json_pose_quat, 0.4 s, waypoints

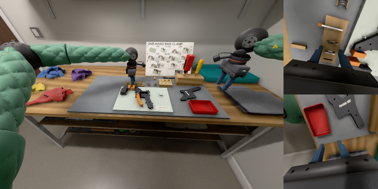R 593 -401 154, 0 0 -100, 100 0 0, 43. L 790 107 38, 0 0 -100, -100 0 0, 51. Base. Head 3 38. Camera 147 2 433, 78 4 -63, 5 -100 0
{"right": {"position": [0.593, -0.401, 0.154], "rotation": [0.001, -0.707, -0.707, 0.001], "gripper": 0.043}, "left": {"position": [0.790, 0.107, 0.038], "rotation": [0.001, -0.706, 0.708, -0.002], "gripper": 0.051}, "base": [0.000, 0.000, 0.000], "head": [0.055, 0.672]}

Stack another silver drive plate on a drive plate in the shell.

{"left": {"gripper": 0.021}}
